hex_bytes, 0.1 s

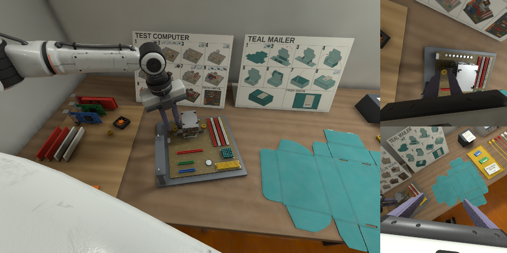R 320 139 110, 14 91 40, 71 19 -68, 128. L -63 454 387, 12 99 2, 92 -12 37, 24. Base. Camera 528, 0 77 64, 100 0 0

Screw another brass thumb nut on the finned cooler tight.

8008008008008008000008037FE8087F681555BCFE800800800
